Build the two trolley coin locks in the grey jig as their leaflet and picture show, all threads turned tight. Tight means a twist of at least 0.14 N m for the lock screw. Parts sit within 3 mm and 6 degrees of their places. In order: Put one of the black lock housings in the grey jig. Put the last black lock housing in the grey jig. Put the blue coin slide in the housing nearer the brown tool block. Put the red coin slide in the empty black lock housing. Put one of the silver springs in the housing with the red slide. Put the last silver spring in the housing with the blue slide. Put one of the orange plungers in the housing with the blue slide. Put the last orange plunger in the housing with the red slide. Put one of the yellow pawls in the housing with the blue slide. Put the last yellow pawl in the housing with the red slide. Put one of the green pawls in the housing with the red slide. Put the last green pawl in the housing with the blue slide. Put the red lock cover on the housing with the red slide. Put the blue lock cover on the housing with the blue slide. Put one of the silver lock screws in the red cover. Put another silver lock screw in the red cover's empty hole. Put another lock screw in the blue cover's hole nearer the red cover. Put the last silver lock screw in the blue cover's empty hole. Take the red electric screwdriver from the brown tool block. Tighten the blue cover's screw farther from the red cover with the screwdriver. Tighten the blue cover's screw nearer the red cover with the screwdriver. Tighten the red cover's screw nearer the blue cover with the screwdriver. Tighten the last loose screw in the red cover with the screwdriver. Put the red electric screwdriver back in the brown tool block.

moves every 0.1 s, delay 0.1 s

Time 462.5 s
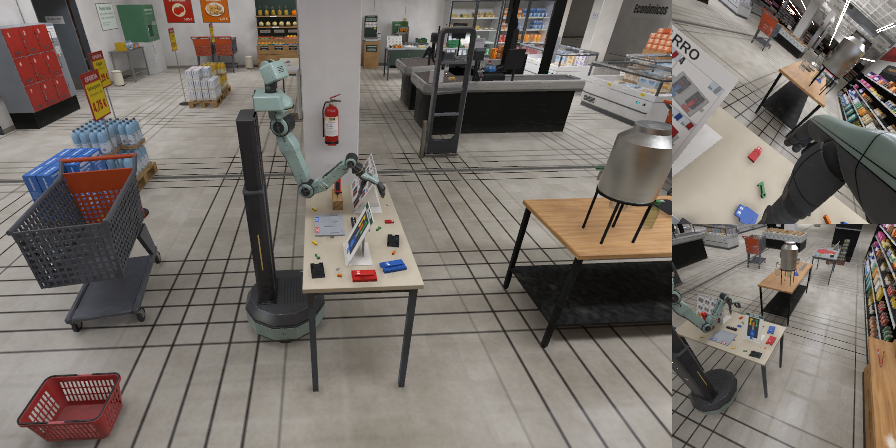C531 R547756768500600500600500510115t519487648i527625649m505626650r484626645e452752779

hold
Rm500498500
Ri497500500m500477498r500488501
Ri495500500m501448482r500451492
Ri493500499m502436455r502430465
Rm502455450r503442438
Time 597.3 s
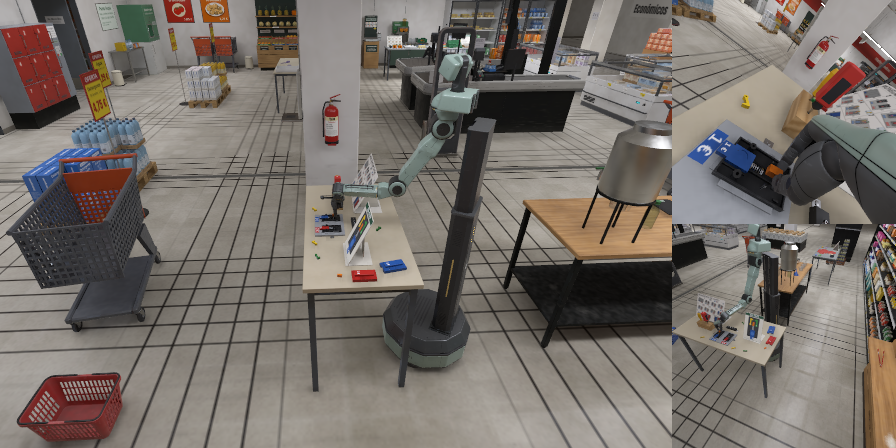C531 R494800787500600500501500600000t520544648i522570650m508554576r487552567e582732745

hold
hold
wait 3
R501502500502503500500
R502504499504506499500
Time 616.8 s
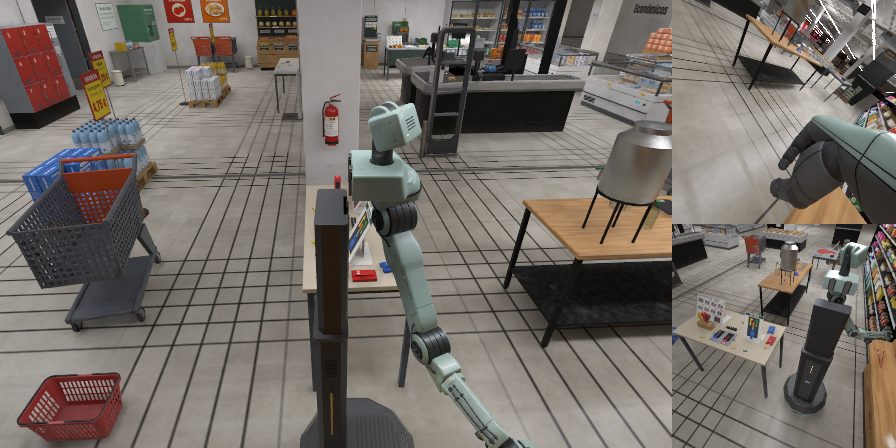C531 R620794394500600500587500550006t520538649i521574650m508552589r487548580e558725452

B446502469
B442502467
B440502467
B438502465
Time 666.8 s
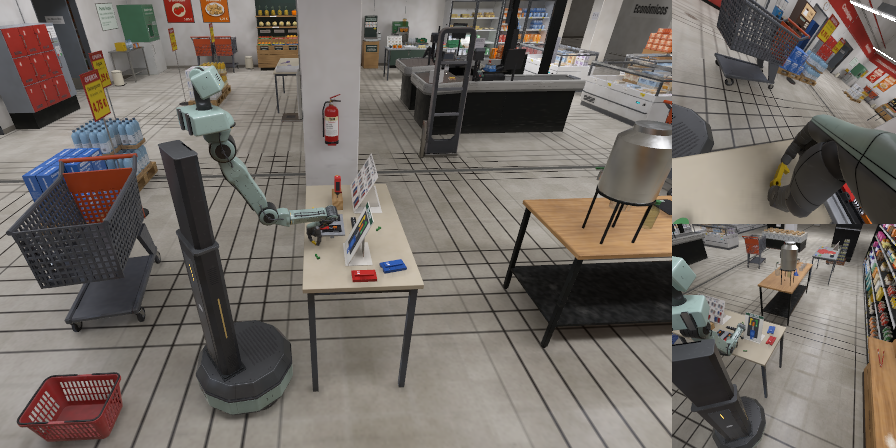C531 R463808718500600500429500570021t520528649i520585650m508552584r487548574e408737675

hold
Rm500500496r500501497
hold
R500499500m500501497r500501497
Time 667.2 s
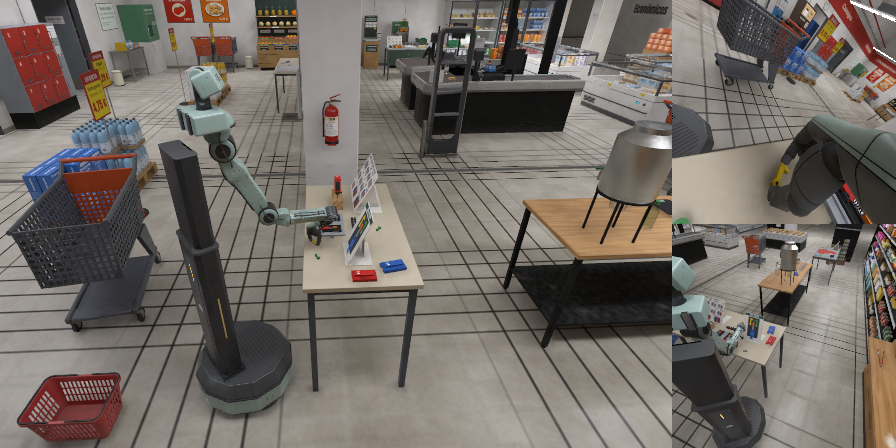C531 R463808718500600500429500570021t520528649i520585650m508552578r487549570e408737675

R500497500
R500495500
R500493500m500501499r499502499
R499491500
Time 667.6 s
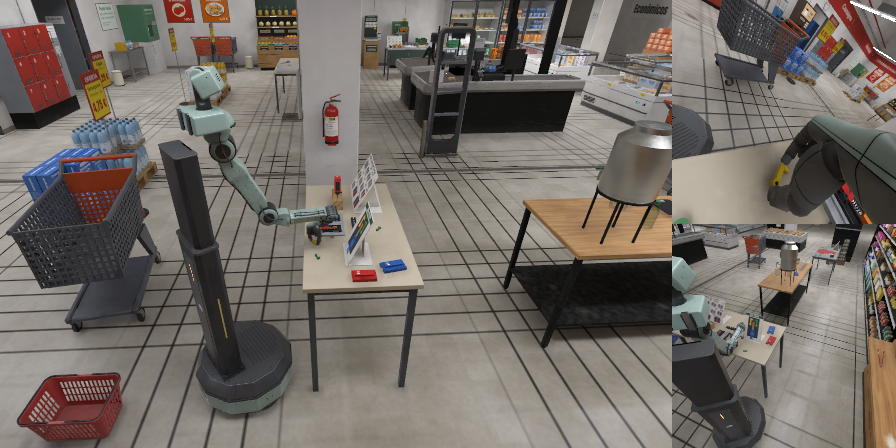C531 R463806718500600500429500570022t520528649i520585650m508553576r487550568e407737675

R499491500
R500492500
R500493500
R500495500
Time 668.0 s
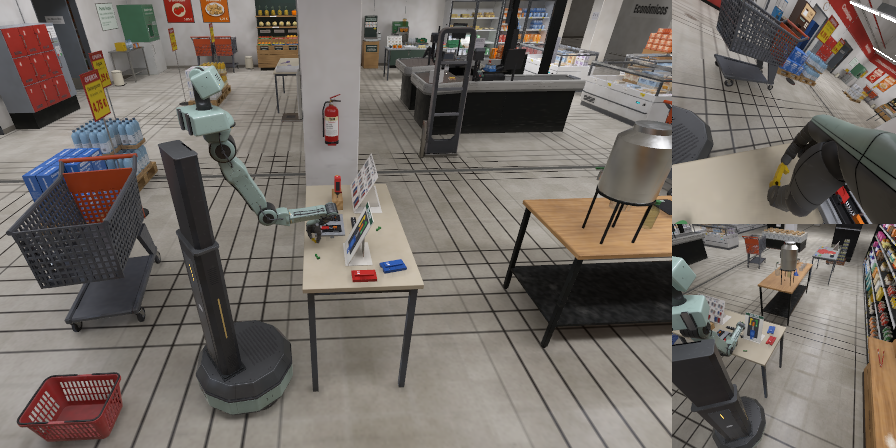C531 R463803718500600500429500570022t520528649i520585650m508554576r486552567e407737675

hold
hold
B501500501
B501500507
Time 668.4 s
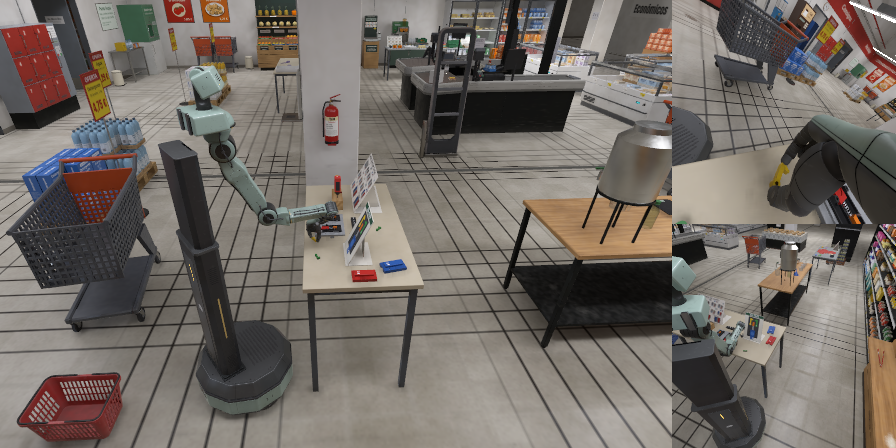C531 R463802718500600500429500570022t520528649i520585650m508554576r486552567e407737675

B500500517
B500500528
B500500539
B500500548
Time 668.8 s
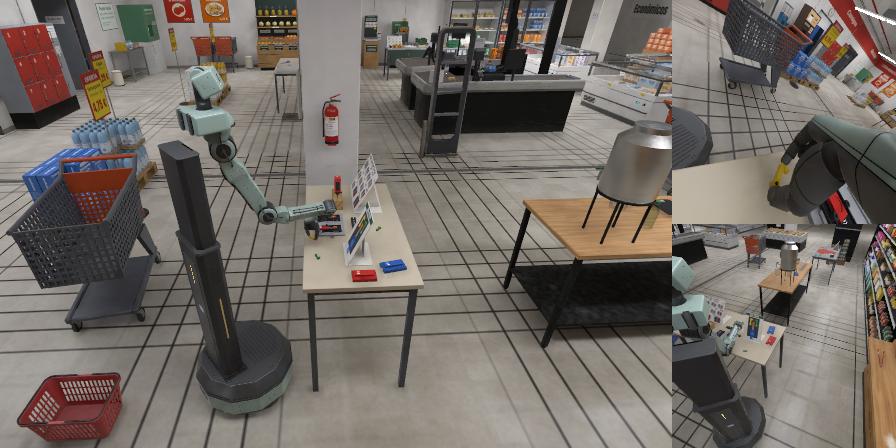C531 R459802725500600500424500566022t520528649i520585650m508554576r486552567e406737678

R500500501 B500500555
B500500558
R499500501 B499500559
B499500559
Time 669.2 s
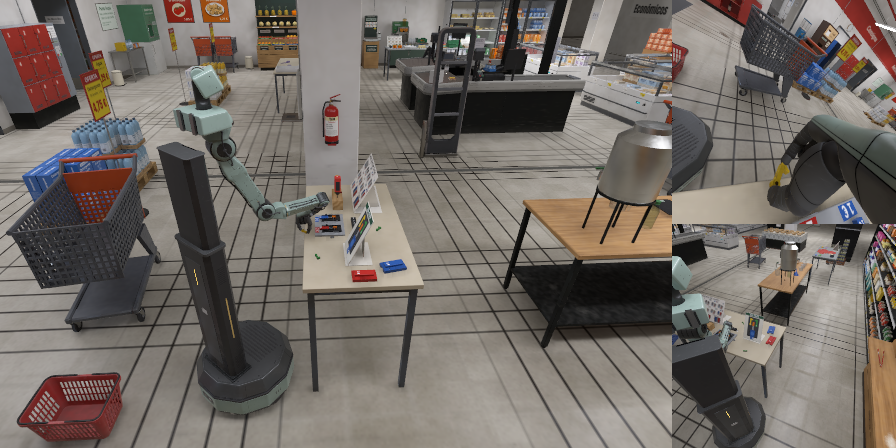C531 R445802742500600500414500552022t520528649i520585650m508554576r486552567e401737686

B499500556
B499500550
B499500542
R501500499 B499500533
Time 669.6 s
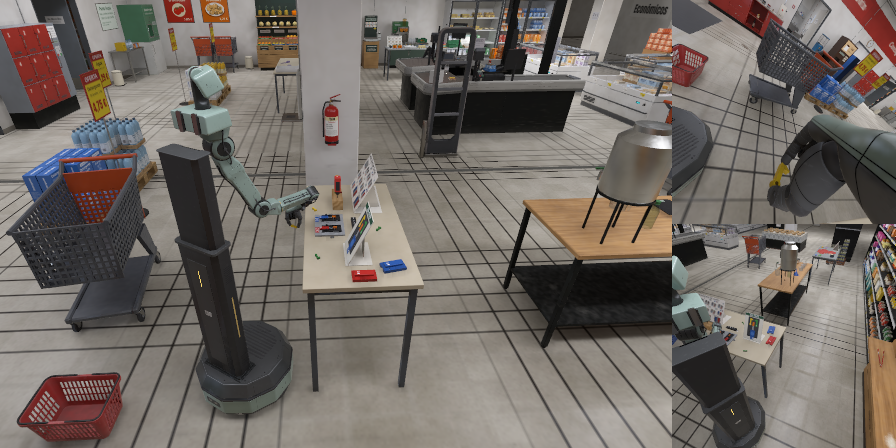C531 R428802756500600500407501537022t520528649i520585650m508554576r486552567e394737694

B499500522
B500500510
R501499499501501501500 B504500502
B513500499
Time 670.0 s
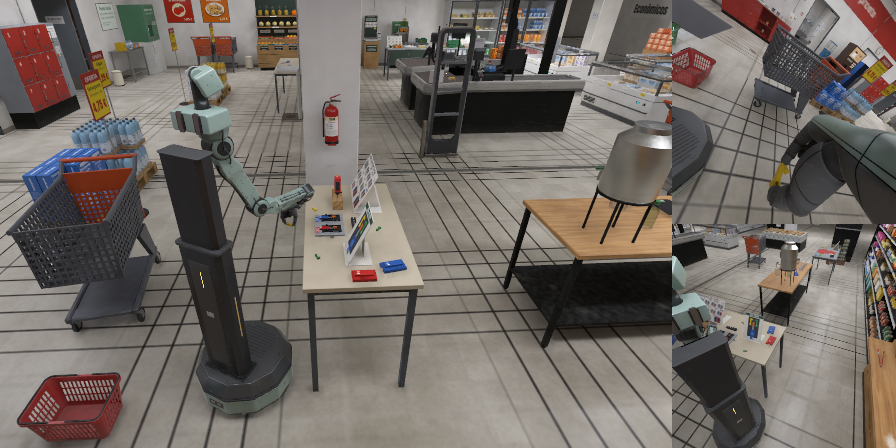C531 R422801761500600500405500532022t520528649i520585650m508554576r486552567e391737697

R501501501500500500500 B525500497
B536500493
B544499491
B550499492
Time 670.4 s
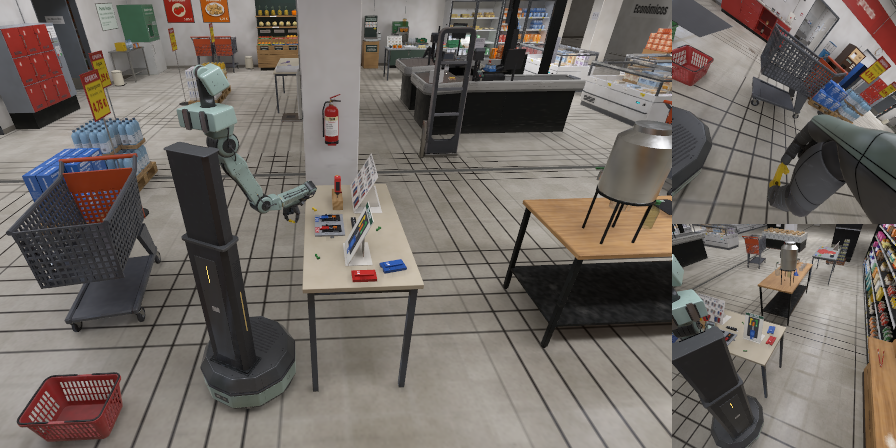C531 R426802772500600500405500531022t520528649i520585650m508554576r486552567e394737706

B554499494
B556499495
B555498495
B551498496
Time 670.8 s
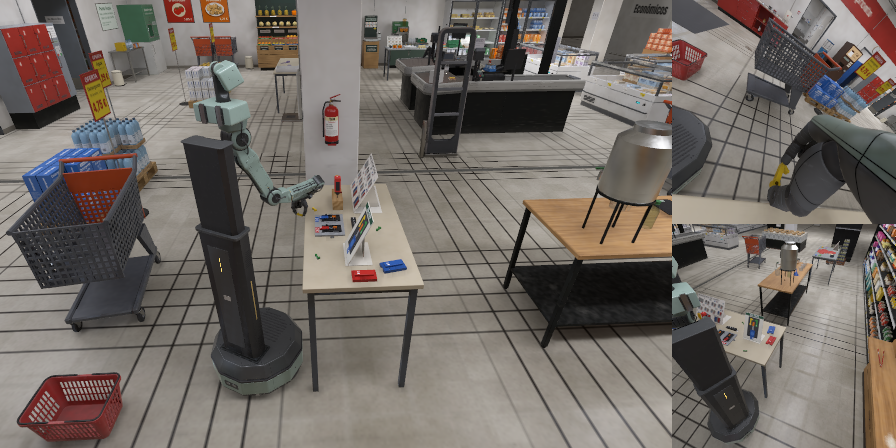C531 R437802794500600500405500532022t520528649i520585650m508554576r486552567e404737727

B545499499
B538499501
B528499500
B517499500
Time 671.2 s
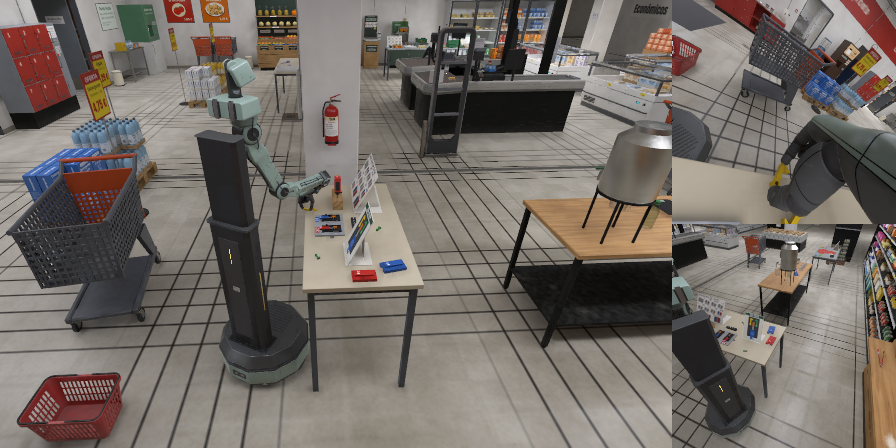C531 R446802812500600500405500532022t520528649i520585650m508554576r486552567e414737748

hold
hold
R499497498500503500500 B500500500
R500496499500506500500
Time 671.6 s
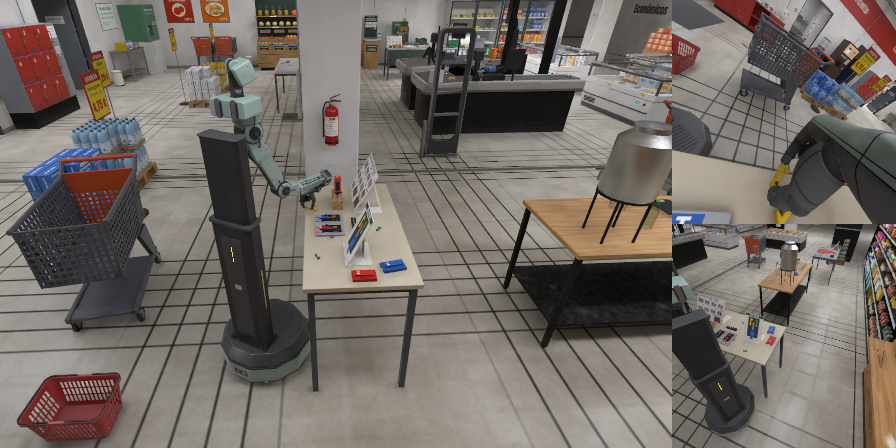C531 R447801812500600500406500534022t520528649i520585650m508554576r486552567e415737749

R502495501500508500500
R504494500500511500500
R506492497500514500500
R507492495501516500500
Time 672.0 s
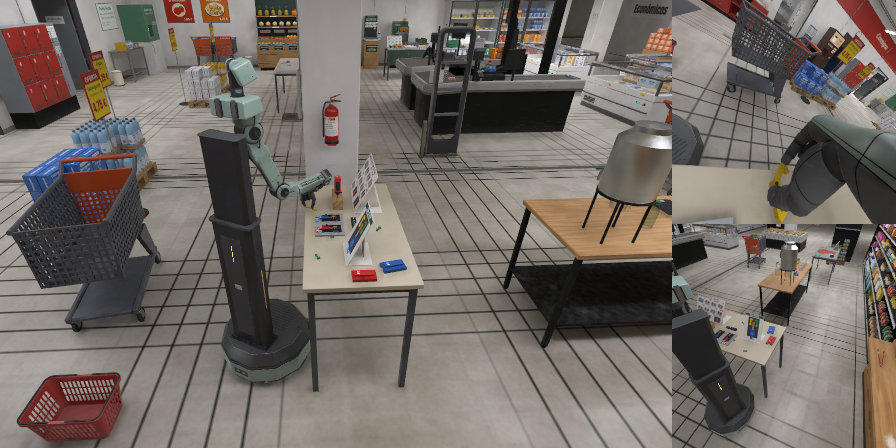C531 R448799813500600500412500547022t520528649i520585650m508554576r486552567e414738747

R508494495501517500500
R510496495500518500500
R511498495500519500500
R511499495500519500500
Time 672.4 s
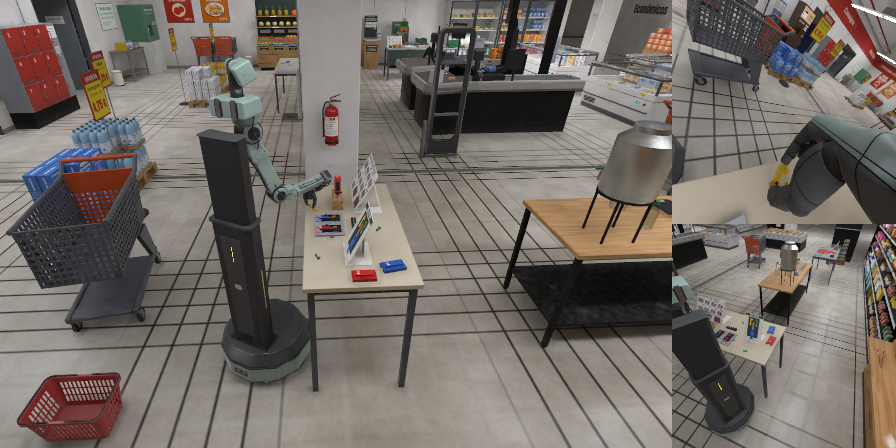C531 R453796810500600500430499572022t520528649i520585650m508554576r486552567e410741740

R511499494500518500500
R511499494500518499500
R511500494500518499500
R511500495500518500500
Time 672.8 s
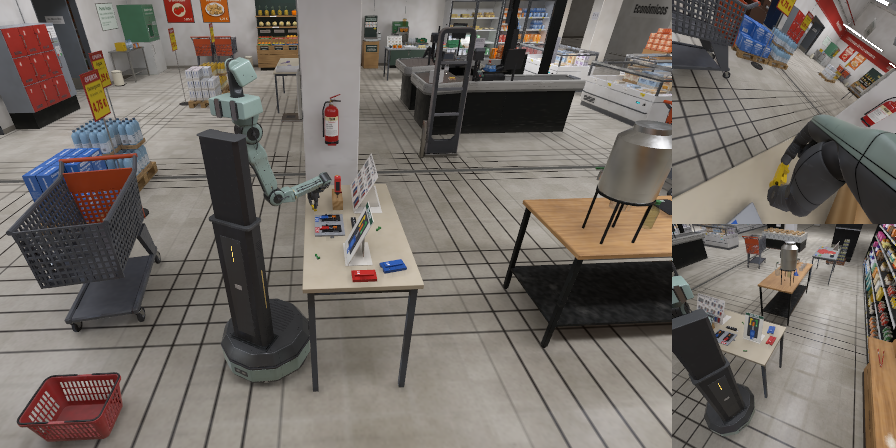C531 R458796808500600500453500588022t520528649i520585650m508554576r486552567e406743735

R511500495500518500500
R511500494500518499500
R511500494500518499500
R511500495500519500500
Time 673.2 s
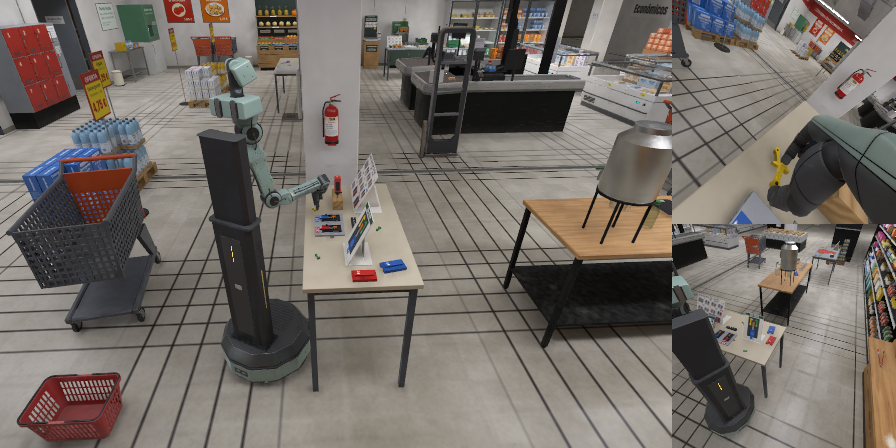C531 R462796805500600500476500597022t520528649i520585650m508554576r486552567e402743732

R511500494500519500500
R511500495500518499500
R511500495500518499500
R511500495500518499500
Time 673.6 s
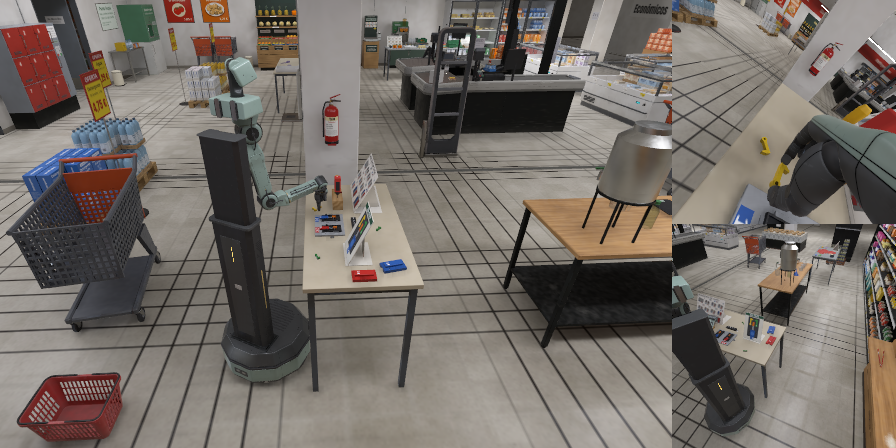C531 R467796803500600500505500600022t520528649i520585650m508554576r486552567e398744729

R511500494500518499500
R510500494500518500500
R511500495500518500500
R511500495500518499500
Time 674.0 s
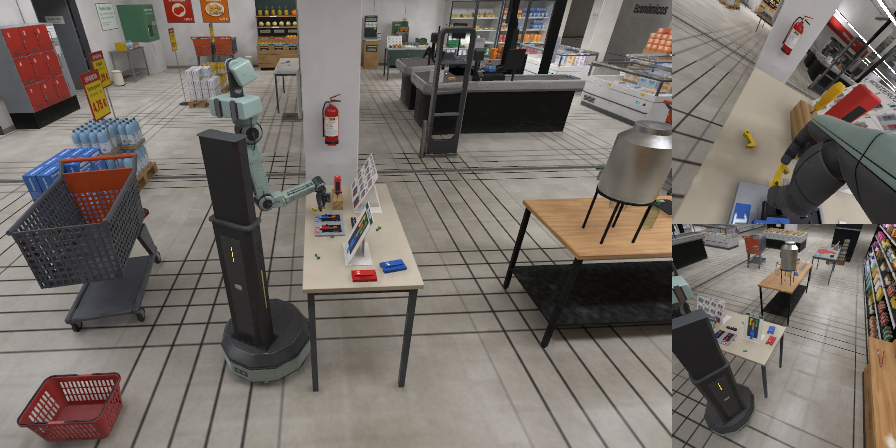C531 R473796801499600501532500595022t520528649i520585650m508554576r486552567e394745727

R511500494500519499500t499508498
R511500494500519499500
R511500495500518500500
R511500495499518500500
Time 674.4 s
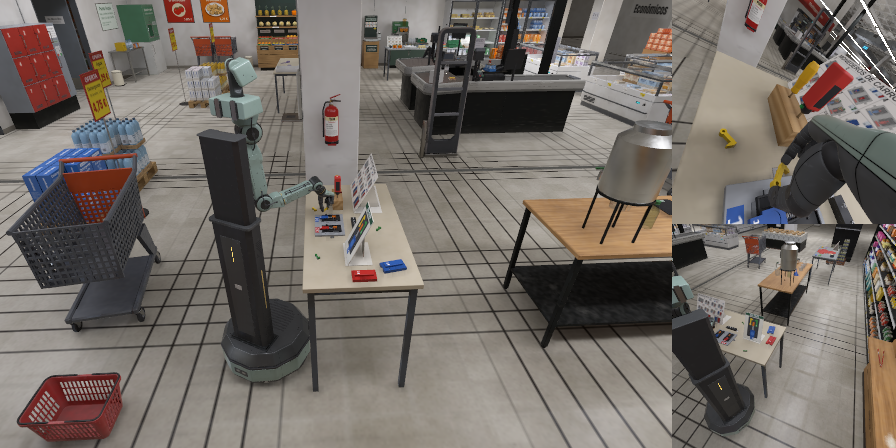C531 R477796798500600501558499581022t519528648i520585650m508554576r486552567e391745725

R511500495499518499500
R510500495500518499500
R511500494500518500500
R511500494500518500500t501508499
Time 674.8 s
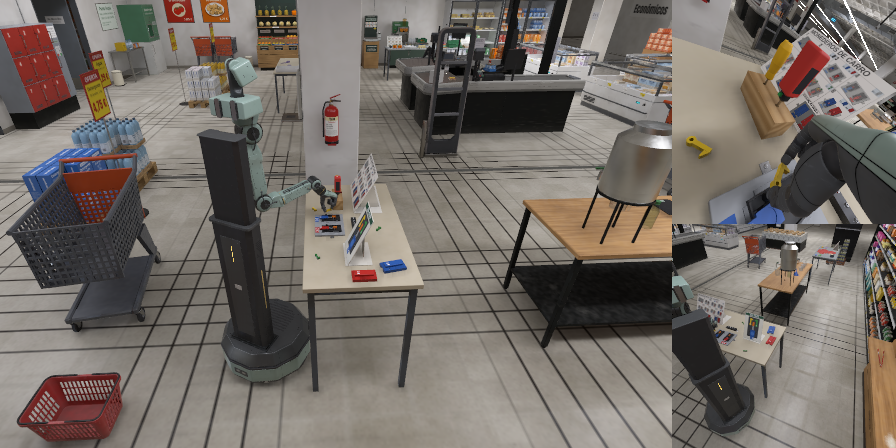C531 R483796795500600501581500559022t519528648i520585650m508554576r486552567e391745725

R511500495499518499500
R511500495499518499500
R510500495500518500500
R510500495500517500500
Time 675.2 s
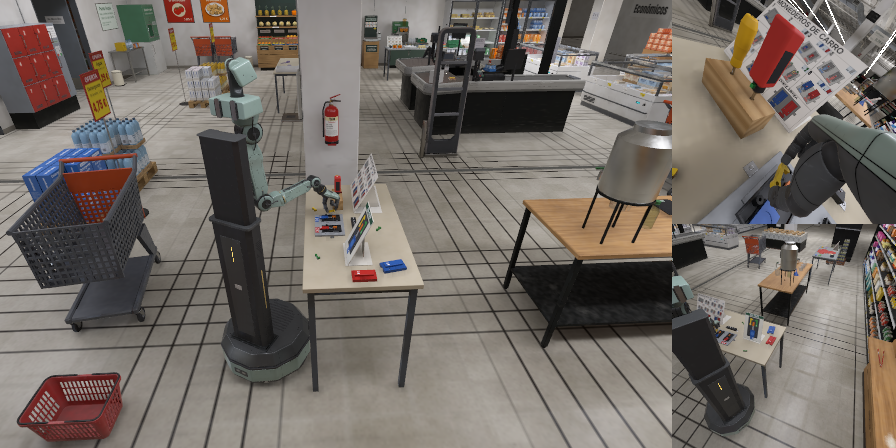C531 R488796793500600501594500534022t519528649i520585650m508554576r486552567e392745727

R509499496499515500500
R508500496499513500500
R507500497500511500500
R506500497500509500500
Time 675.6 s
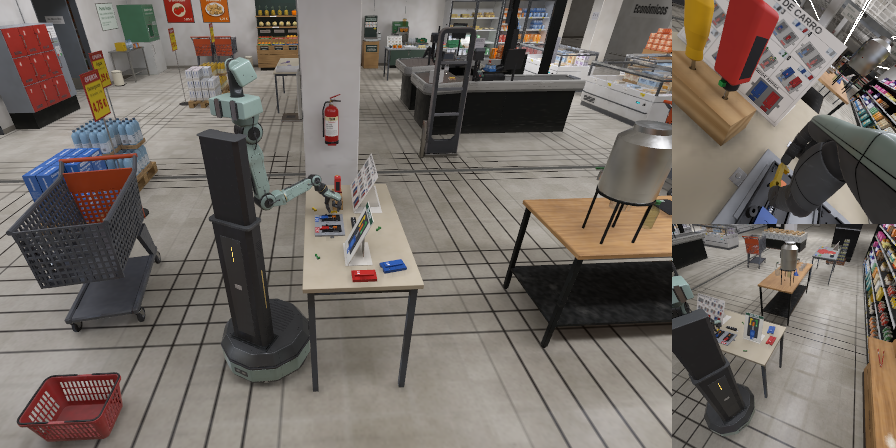C531 R492796791500600501599500514022t519528649i520585650m508554576r486552567e395745729

R504501498500507499500
R503503498499506499500
R502505499499503500500
R500507500t502508499
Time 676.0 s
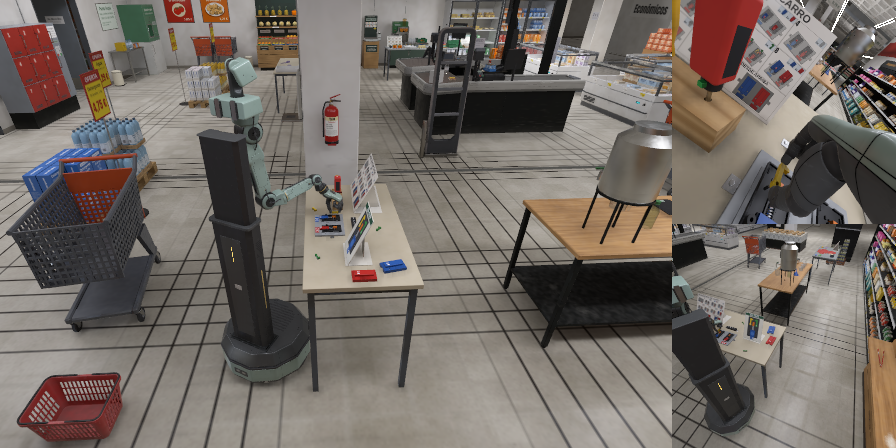C531 R493797791500600500600500506022t519528649i520585650m508554576r486552567e396745730

hold
R500501500
hold
R500500500
hold
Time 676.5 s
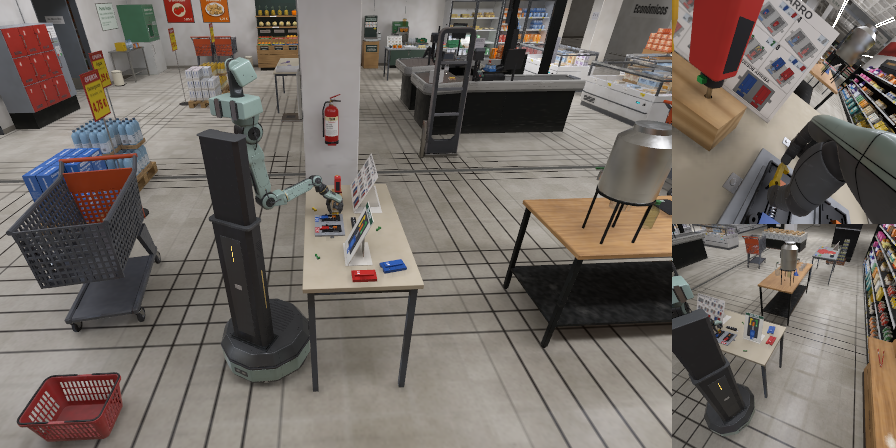C531 R493799791500600500600500506022t520528649i520585650m508554576r486552567e396745730

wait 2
R500502501500498500500
R501503501500497501500
R501504500
R500503500
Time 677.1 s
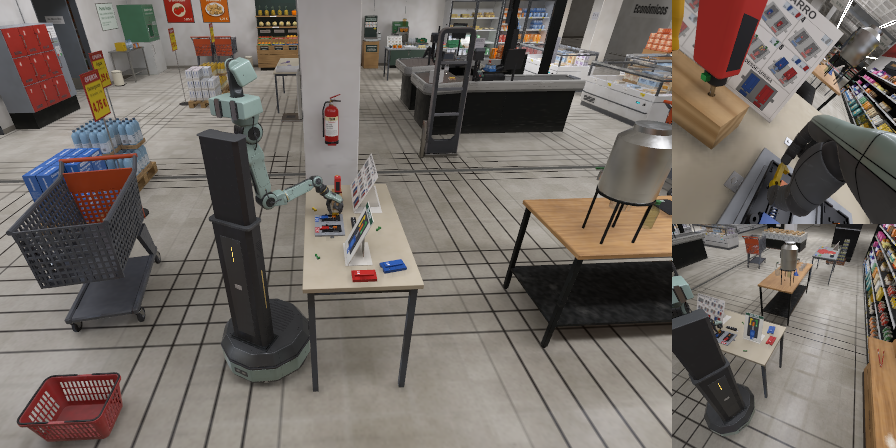C531 R493800791499600500600501509022t520528649i520585650m508554576r486552567e396745731

R500503500
R500503500
R500504500
R500504500
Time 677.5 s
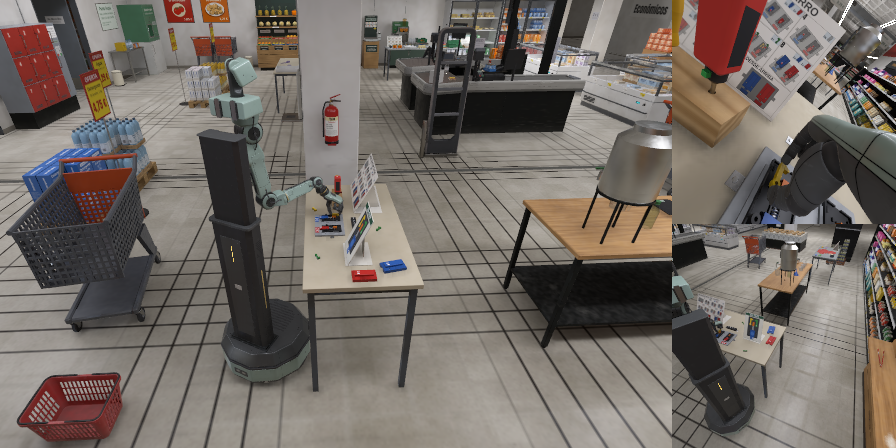C531 R493801791499600500600501509022t520528649i520585650m508554576r486552567e396745730

R500503500
R500503500
hold
R500501500
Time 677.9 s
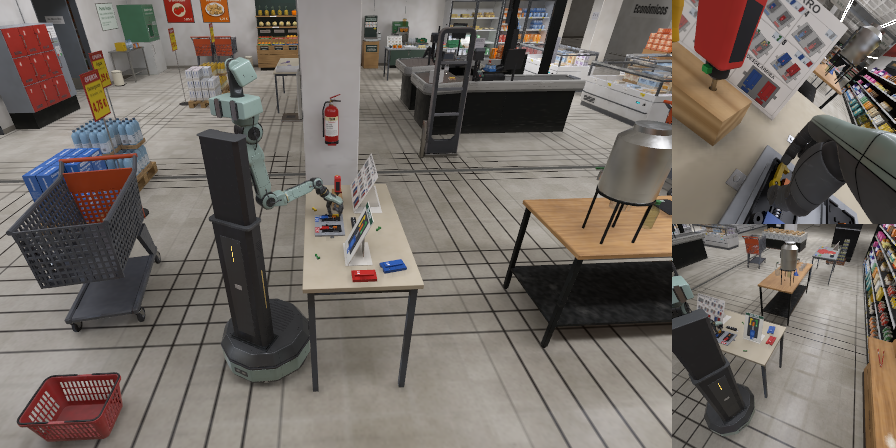C531 R493803791499600500600501509022t520528649i520585650m508554576r486552567e396745730

R500501500
hold
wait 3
Rt499508498
hold
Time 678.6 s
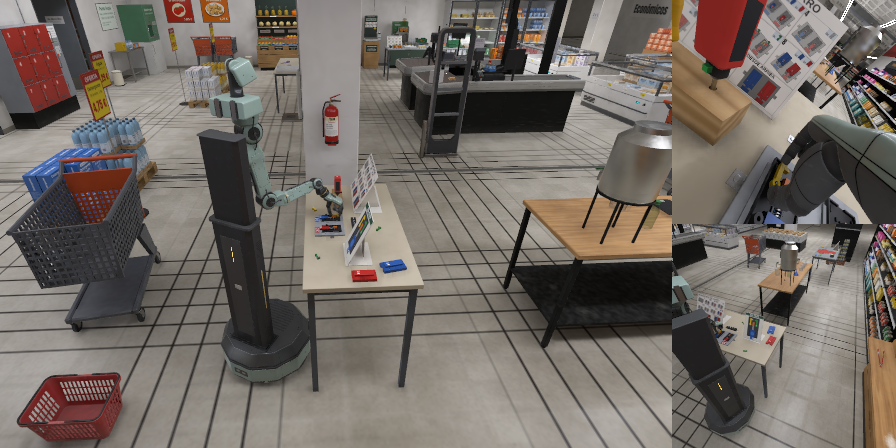C531 R493803791499600500600501509022t520528649i520585650m508554576r486552567e396745730

hold
Rt500504499i500496499
Rt501500500i500499500
Rt501500500i500501500
Rt500499500i500501500
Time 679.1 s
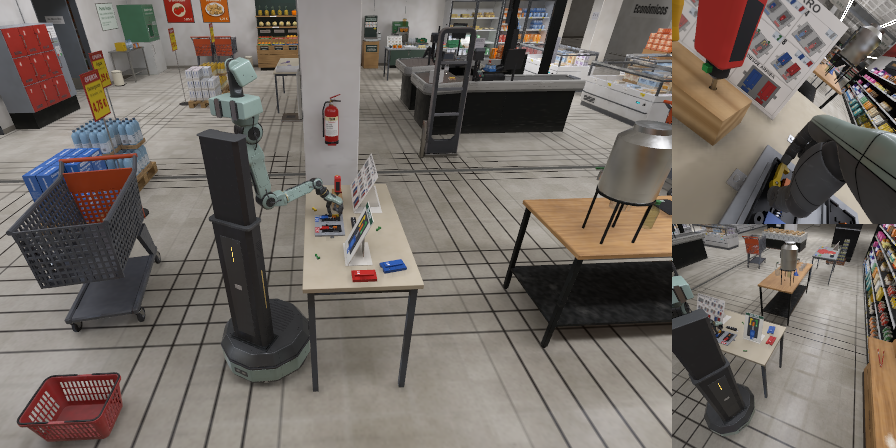C531 R493803791499600500600501509024t520526649i519586650m508554576r486552567e396745730

Ri500501500
Rt500499500i500502500
Rt500496500i500505500
Ri500506500
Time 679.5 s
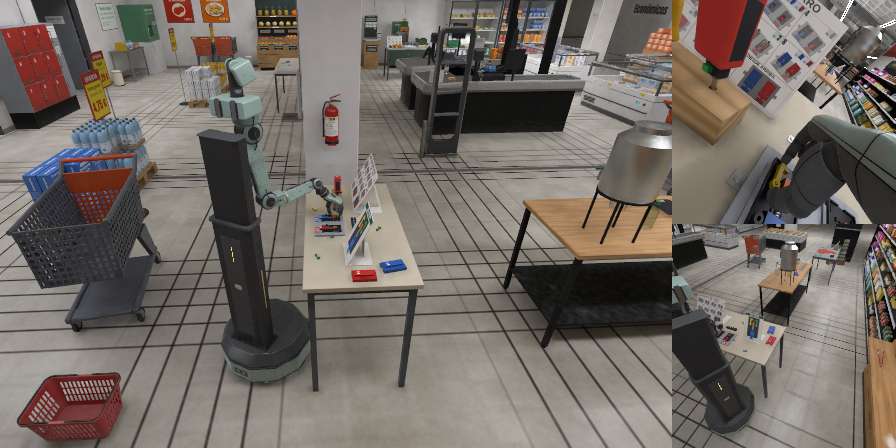C531 R493803791499600500600501509026t520526649i519587650m508554576r486552567e396745730

hold
Ri500499500m500499504r500498503
R500499500i500498500m500499507r500499506
R500497500m500500507r501499506
